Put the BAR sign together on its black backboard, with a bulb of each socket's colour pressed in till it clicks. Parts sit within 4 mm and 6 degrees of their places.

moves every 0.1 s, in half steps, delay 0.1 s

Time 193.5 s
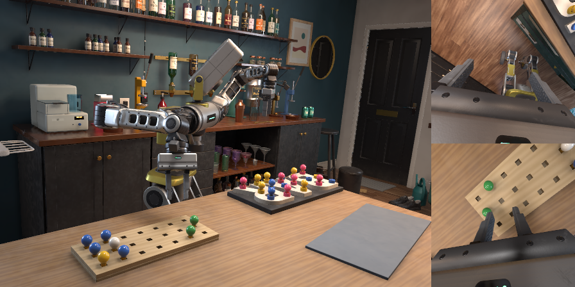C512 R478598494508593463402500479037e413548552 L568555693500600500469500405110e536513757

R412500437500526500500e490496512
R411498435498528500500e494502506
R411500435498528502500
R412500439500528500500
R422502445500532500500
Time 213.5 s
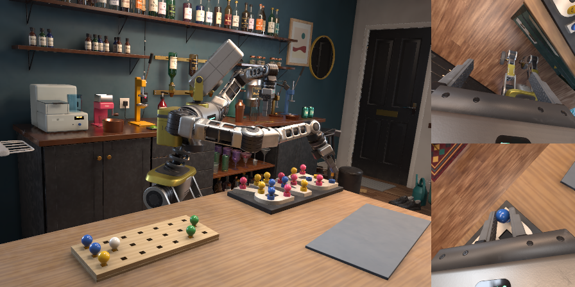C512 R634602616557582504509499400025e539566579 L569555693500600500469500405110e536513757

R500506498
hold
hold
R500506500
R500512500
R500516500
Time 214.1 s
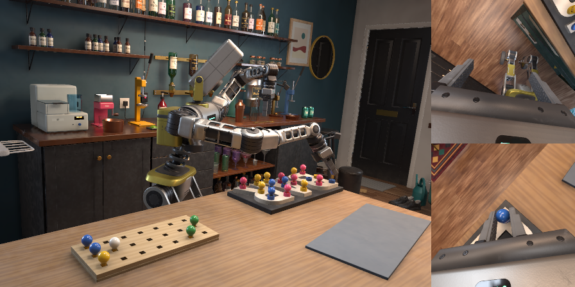C512 R634604615557582505509500400025e539567579 L568555693500600500469500405110e536513757

R500516500
R500516500
R500522500
R502528502
R500536502
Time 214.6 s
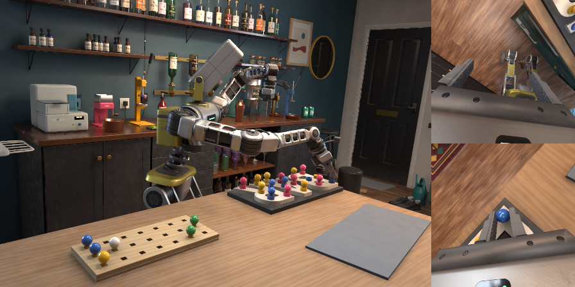C512 R634608615557582504509499400025e539569579 L568555693500600500469500405110e536513757

R500548500
R500550500
R500534500
R500514500
R502510500
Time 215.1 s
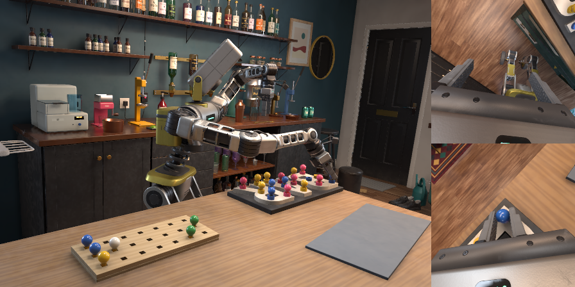C512 R634609615560580504509499400025e538570578 L568555693500600500469500405110e536513757

R502510500
hold
hold
R502502500500500500500
hold
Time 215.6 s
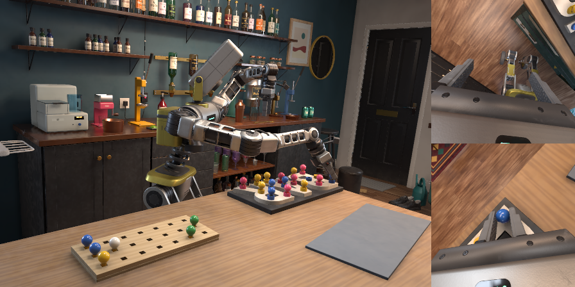C512 R634609615558581504509499400025e539570579 L568555693500600500469500405110e536513757

hold
hold
R500500500500500500500
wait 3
R500500500502500500512
hold
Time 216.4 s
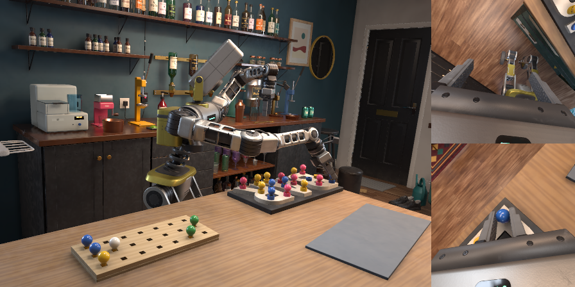C512 R634609615558581504509498400025e539570579 L568555693500600500469500405110e536513757

hold
hold
hold
R500492500502500502500
R502476500502500504500
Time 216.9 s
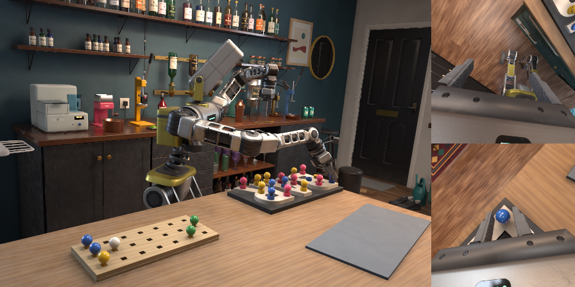C512 R634609615558581504509499400037e539570578 L568555693500600500469500405110e536513757

R490460488
R467452473
R444462454500510502500
R432478445502524504500
R424492437502530504500
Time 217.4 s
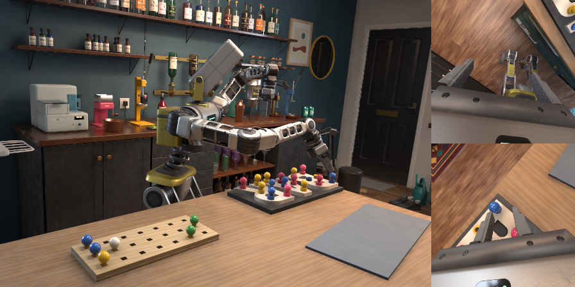C512 R625599608557582502504500400037e536566570 L568555693500600500469500405110e536513757

R415498431500528504500
R411500427500526504500
R409502427502526504500
R409504427502526504500
R409502427500524504500
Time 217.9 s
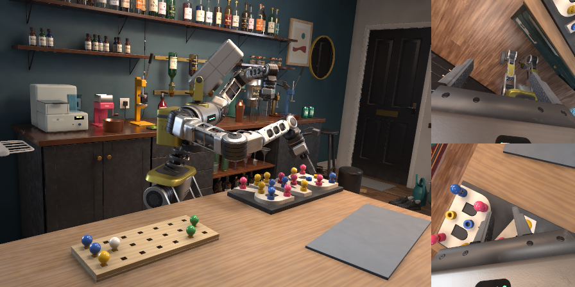C512 R602598590554584490479502402037e522568550 L568555693500600500469500405110e536513757

R409502427500524504500
R409502427502526504500
R407502427502526504500
R407502427500526504500
R409502427500526504500
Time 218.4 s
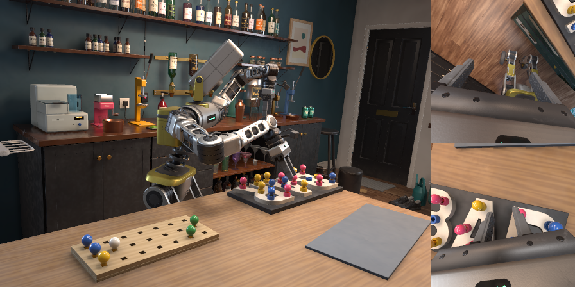C512 R575598568547585477455501411037e497568533 L568555693500600500469500405110e536513757

R409502429502524504500
R407502429502524504500
R407502429500526504500
R409502429500526504500
R409500429502524504500
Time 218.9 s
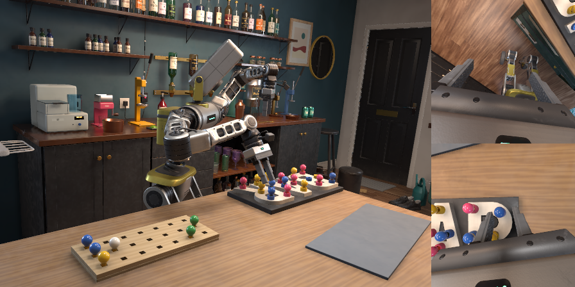C512 R553598551540586469437501422037e476565527 L568555693500600500469500405110e536513757

R409500429502524504500
R409500429500524504500
R409500429500524504500
R409500429502524502500
R409502431504524502500e402466544
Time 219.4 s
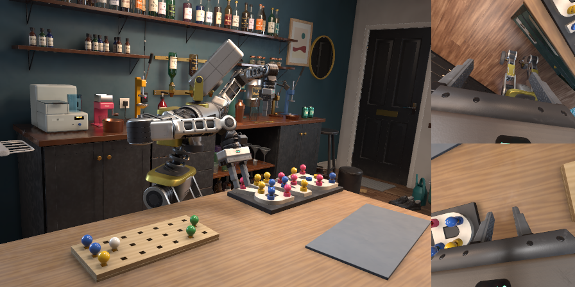C512 R528598532529588462421500439037e446555530 L568555693500600500469500405110e536513757

R409500431504526502500e412474547
R409500431502526502500e424478549
R409500431502524502500
R409500431502524500500
R407500431502524500500
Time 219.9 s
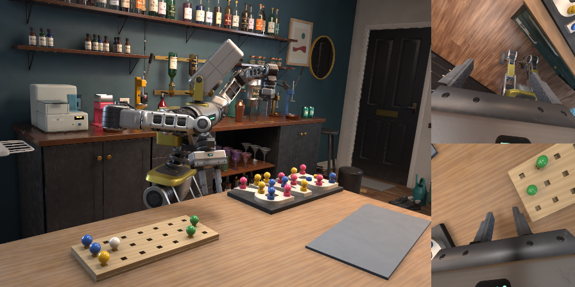C512 R503598513520589460409501458037e422547543 L568555693500600500469500405110e536513757

R407500431502524502500
R409500431504524502500e471496533
R409500431502524502500e477502527
R409500431502524502500
R409500431502526500500
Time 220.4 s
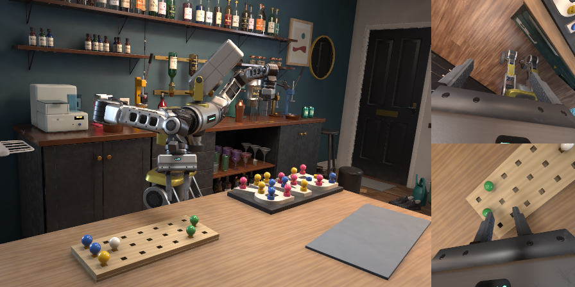C512 R478599494509591459402501480037e412545554 L568555693500600500469500405110e536513757

R409500433502526500500
R409500433502524502500
R409500431502524502500e504506494
R411500431502524502500e508510488
R409500433502524502500e511508484
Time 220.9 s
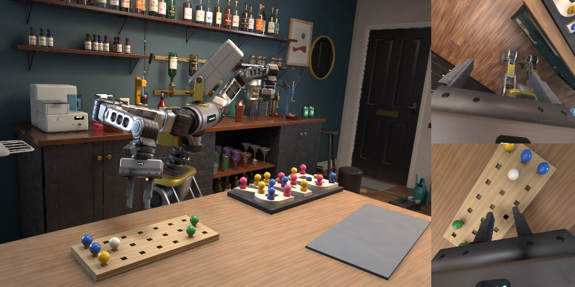C512 R453599475499592460400501504037e411544556 L568555693500600500469500405110e536513757

R414500437502528502500e517504479
R422502443504532500500e525506471
R432508451502526502500e525510471
R440516454500512502500
R459522466
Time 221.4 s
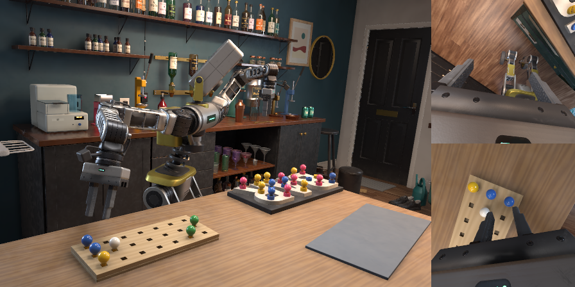C512 R431600460490593464404500527037e416547549 L568555693500600500469500405110e536514757

R479526485
R496520496
hold
hold
R500500500
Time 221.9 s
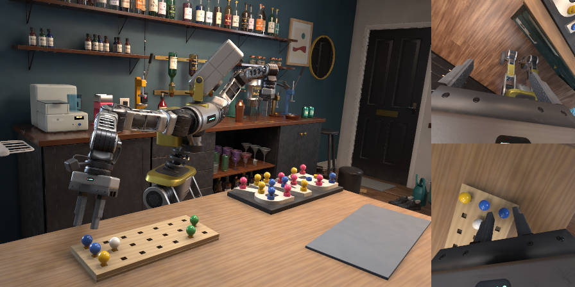C512 R427605457489593464404500527037e418549547 L568555693500600500469500405110e536514756

hold
R500510500
R500522500
R502534498
R502542498
R502538500
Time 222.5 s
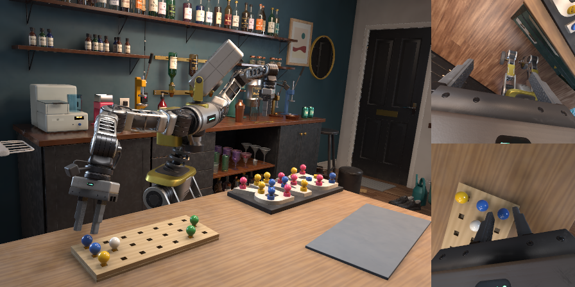C512 R427609456489593464404500527037e418550546 L568555693500600500469500405110e536514756

R502528500
R502516500
hold
hold
R500500500500500500479
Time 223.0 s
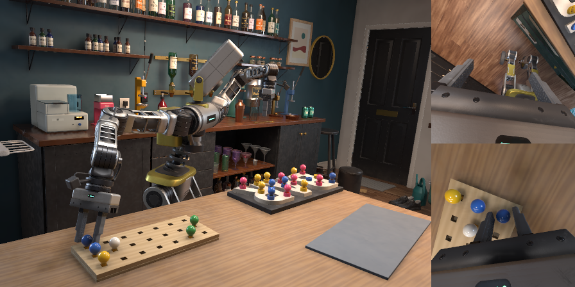C512 R428615456489593464404500527037e419551546 L568555693500600500469500405110e536514756

hold
hold
hold
R498496500
R500484500
R500466502
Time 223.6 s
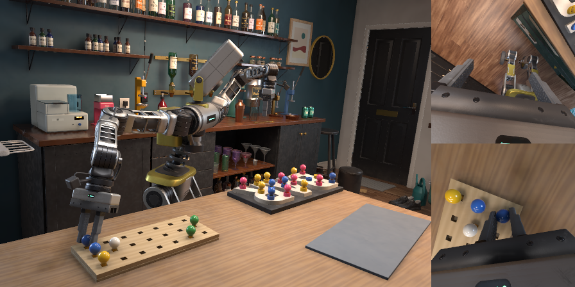C512 R428615456489593464404500527024e419551546 L568555693500600500469500405110e536514756

R502446502e494492506
R508432506
R531432521500496498500
R553440536500488500500
R570460547500478500500
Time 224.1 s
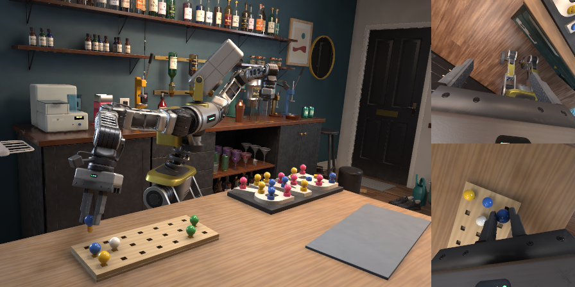C512 R431601458490593464403500526024e417547548 L568555693500600500469500405110e536513757

R580480553500470500500
R586494559502470500500e483498521
R590500561502470500500e488504512
R590502563500472498500
R589502565500472498500
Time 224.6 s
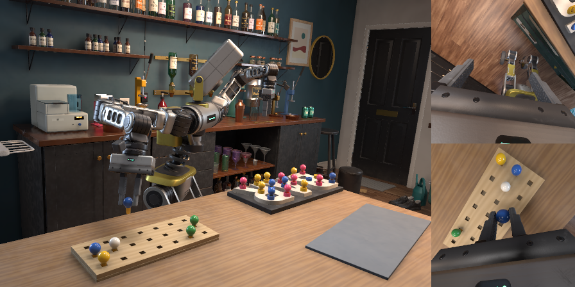C512 R452595473499593462400499501024e412545554 L568555693500600500469500405110e536513757

R589500565502472500500
R589500565502472500500
R587502567502472500500e508506490
R585502569500472498500e511510486
R585500571500472498500e515508481
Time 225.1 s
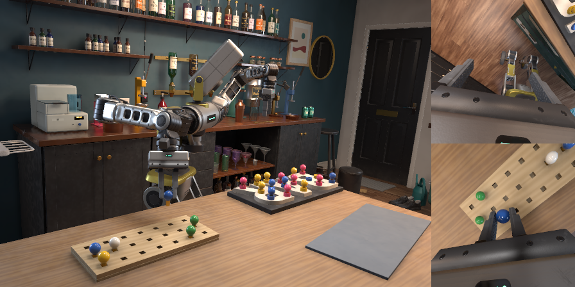C512 R476595491509593463403499475024e413544553 L568555693500600500469500405110e536513756

R585500571502470500500e521504475
R583500573502470500500e527508471
R581502573500472500500
R579500575500472500500
R579500577502472500500
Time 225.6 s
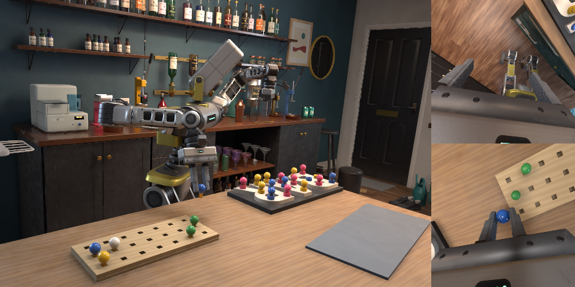C512 R499595511518593467413499450024e419546546 L568555693500600500469500405110e536513757

R577500577502472498500
R577500577500472500500
R575500579500472500500
R573502581500472500500
R573500583500472500500
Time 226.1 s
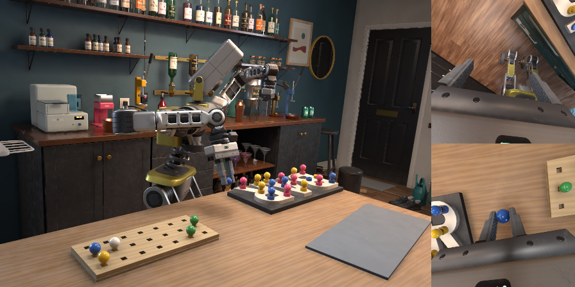C512 R520595532526593473429499429024e435551535 L568555693500600500469500405110e536513757

R571500583502472500500
R569500583502472500500
R569500585500472498500e611534484
R567500588500470498500
R567500588500472500500
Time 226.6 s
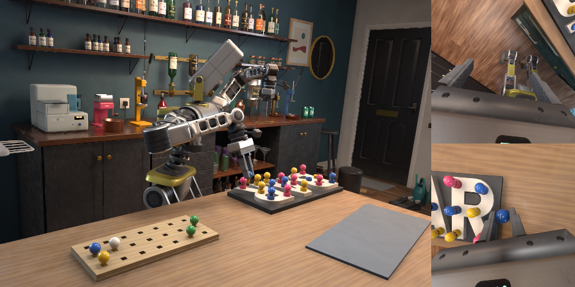C512 R539595555532593481450500413024e463561527 L568555693500600500469500405110e536513756

R565502590500472500500
R563500590500472500500
R562500592500472500500
R560500592502472500500
R558500592502472498500e590502545
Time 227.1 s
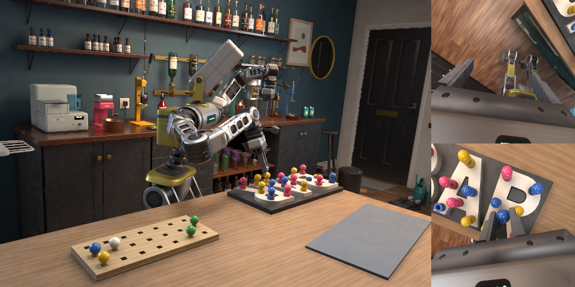C512 R557595580536593490475499403024e494567532 L568555693500600500469500405110e536513756

R558500592500472498500
R558500594500470500500
R556502594500470500500
R549504584502470498500
R543510574502470498500
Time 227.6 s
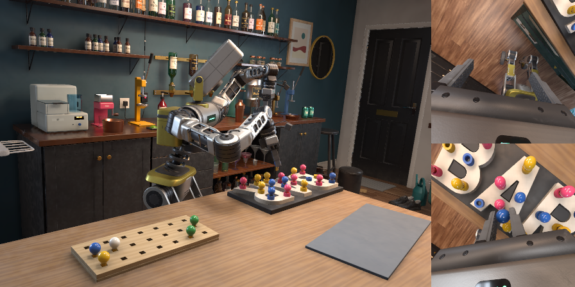C512 R573595605537593500502499400024e518568546 L569555693500600500469500405110e536513756

R536524559
R526536543500494500500
R513536522
R504528506
R500514500
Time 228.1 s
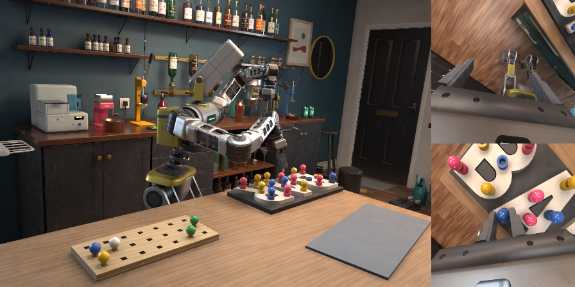C512 R581602619536593506516500401024e526571556 L569555693500600500469500405110e536513756

hold
hold
R498506500
R498512500
R498516500
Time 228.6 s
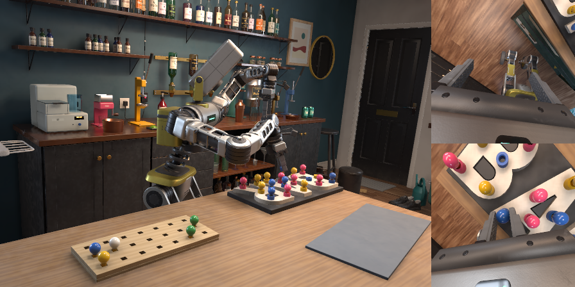C512 R581605619537593506516500401024e526572556 L568555693500600500469500405110e536513757

R500516500
R500516500
R500518500
R500526500
R500534500
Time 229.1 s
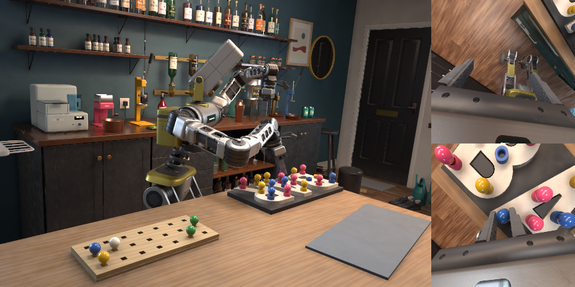C512 R581609619537593506516500401024e525574555 L568555693500600500469500405110e536513757

R500546498
R500548498
R498532498
R498514498
R498510498
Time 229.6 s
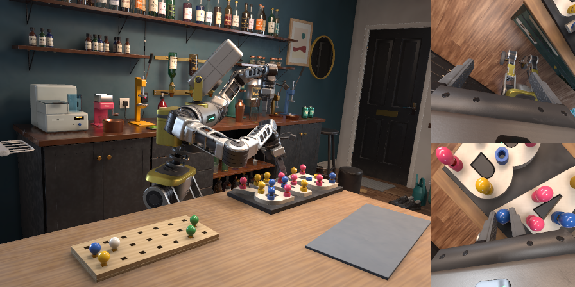C512 R581609619539592506516500401025e524575555 L568555693500600500469500405110e536513757

hold
hold
hold
R500500500500500500500
hold
hold
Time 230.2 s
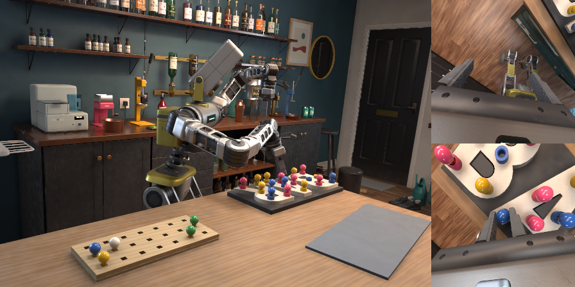C512 R581609619538592506516500401024e525575555 L568555693500600500469500405110e536513756

hold
R500500500500500500512
hold
hold
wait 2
R500490500500500502500
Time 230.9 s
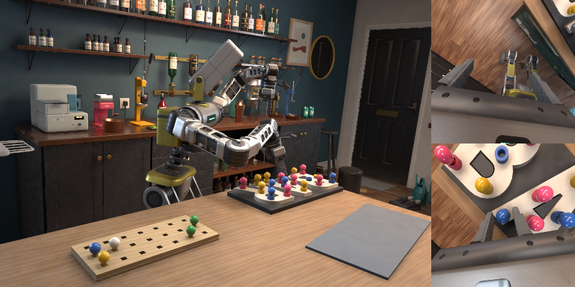C512 R581609619538592506516500401036e525575555 L568555693500600500469500405110e536513756

R500476498
R491462480
R476456459500504500500
R466464435500514500500
R459480421500526500500
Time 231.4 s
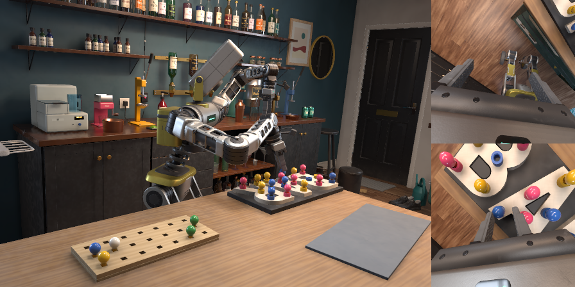C512 R578602615537593506515500401036e523571552 L569555693500600500469500405110e536513757

R455492412500532500500
R450498406498530498500
R448500402498528498500
R446502402500528500500
R446502404500528500500
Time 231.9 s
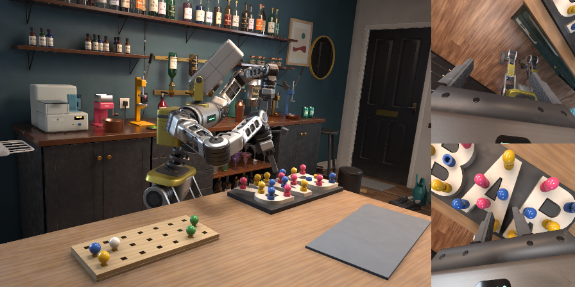C512 R566599591539592495489500401036e505570537 L568555693500600500469500405110e536513757

R446500406500526500500
R444500406500526500500
R442500406498526498500
R440500406498528498500
R438500408500528500500
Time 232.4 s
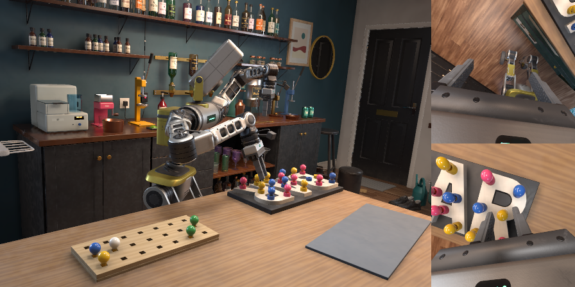C512 R551599565538591486464500407036e477566527 L568555693500600500469500405110e536513757

R437500410500528500500
R437500410498526500500
R435500410498526500500
R435500410498528498500
R433500412498528498500e415468533
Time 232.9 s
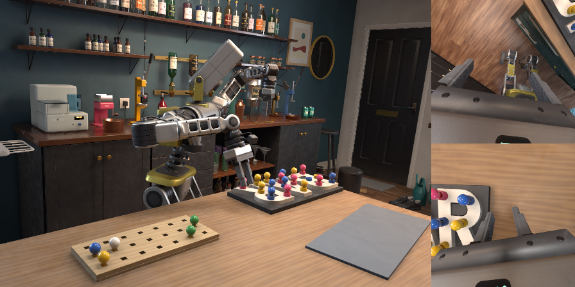C512 R533599540533591476442500419036e447556529 L568555693500600500469500405110e536513757

R431498415500528500500e425470537
R429500415500528500500e433470539
R427500415498528500500e443474538
R427498417498526498500e453482536
R427500419498526500500
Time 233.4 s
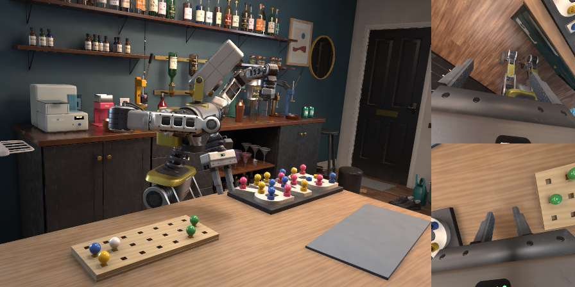C512 R514599516527591467422500437036e427547540 L568555693500600500469500405110e536514756

R425500421498528500500
R423500421498528500500
R421500421498528500500
R421500423498528500500
R419500425498526500500
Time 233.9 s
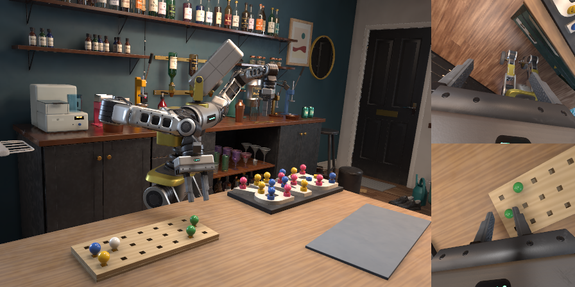C512 R493599494518590460409500459036e419543547 L568555693500600500469500405110e536513757

R419500427498526500500e488504510
R417500427498528500500
R415500427498528500500
R415500429498526500500
R415500431498526500500
